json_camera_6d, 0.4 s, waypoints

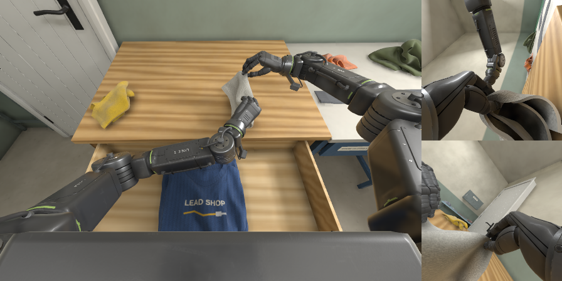R 127 -241 581, -75 22 62, -64 -51 -58, 3, tips 12 31 105, 18 46 106, 4 47 106, -11 39 102, -23 40 92. L 130 -117 549, 13 -52 85, -68 57 45, 2, tips 13 -29 105, 17 -45 106, 2 -43 107, -11 -39 103, -23 -40 92. Base. Head 0 57. Camera 637, 0 -54 -84
{"right": {"position": [0.127, -0.241, 0.581], "rotation": [-0.189, 0.831, -0.523, -0.636, -0.509, -0.580], "gripper": 0.003, "thumb": [0.012, 0.031, 0.105], "index": [0.018, 0.046, 0.106], "middle": [0.004, 0.047, 0.106], "ring": [-0.011, 0.039, 0.102], "little": [-0.023, 0.040, 0.092]}, "left": {"position": [0.130, -0.117, 0.549], "rotation": [0.721, 0.634, 0.281, -0.682, 0.573, 0.455], "gripper": 0.002, "thumb": [0.013, -0.029, 0.105], "index": [0.017, -0.045, 0.106], "middle": [0.002, -0.043, 0.107], "ring": [-0.011, -0.039, 0.103], "little": [-0.023, -0.040, 0.092]}, "base": [0.000, 0.000, 0.000], "head": [0.000, 1.001]}

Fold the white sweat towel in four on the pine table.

{"right": {"position": [0.131, -0.238, 0.584], "rotation": [-0.225, 0.822, -0.522, -0.490, -0.559, -0.669], "gripper": 0.000, "thumb": [0.013, 0.045, 0.100], "index": [0.017, 0.035, 0.102], "middle": [0.003, 0.042, 0.104], "ring": [-0.011, 0.039, 0.102], "little": [-0.023, 0.040, 0.092]}, "left": {"position": [0.139, -0.112, 0.554], "rotation": [0.720, 0.635, 0.280, -0.682, 0.574, 0.454], "gripper": 0.000, "thumb": [0.014, -0.046, 0.100], "index": [0.017, -0.034, 0.102], "middle": [0.003, -0.036, 0.104], "ring": [-0.011, -0.038, 0.102], "little": [-0.023, -0.040, 0.092]}, "base": [0.000, 0.000, 0.000], "head": [0.000, 1.000]}
